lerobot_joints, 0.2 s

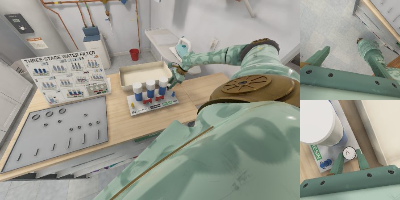R joints 51 86 -77 84 132 -56 -56, 385 -524 64, 26 32 -91, 79 -61 1, 35. L joints -18 87 46 115 159 -148 86, 317 466 334, 0 0 -100, 0 -100 0, 110. Torso joints 407. Base. Head -43 52. Camera 97 -51 577, 44 -42 -79, -69 -73 0
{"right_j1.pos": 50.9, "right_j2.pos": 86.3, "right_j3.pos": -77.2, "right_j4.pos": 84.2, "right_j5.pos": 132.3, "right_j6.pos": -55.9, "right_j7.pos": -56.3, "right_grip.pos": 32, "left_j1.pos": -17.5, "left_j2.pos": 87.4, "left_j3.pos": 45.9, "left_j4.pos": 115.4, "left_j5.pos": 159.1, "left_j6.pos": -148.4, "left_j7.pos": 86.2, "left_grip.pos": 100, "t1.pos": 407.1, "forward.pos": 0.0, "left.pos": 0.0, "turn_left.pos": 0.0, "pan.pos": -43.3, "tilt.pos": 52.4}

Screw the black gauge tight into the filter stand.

{"right_j1.pos": 49.3, "right_j2.pos": 89.8, "right_j3.pos": -78.1, "right_j4.pos": 91.5, "right_j5.pos": 122.7, "right_j6.pos": -44.4, "right_j7.pos": -37.0, "right_grip.pos": 22, "left_j1.pos": -17.5, "left_j2.pos": 87.5, "left_j3.pos": 45.8, "left_j4.pos": 115.4, "left_j5.pos": 159.0, "left_j6.pos": -148.3, "left_j7.pos": 86.1, "left_grip.pos": 100, "t1.pos": 407.1, "forward.pos": 0.0, "left.pos": -0.1, "turn_left.pos": 0.0, "pan.pos": -43.3, "tilt.pos": 52.4}
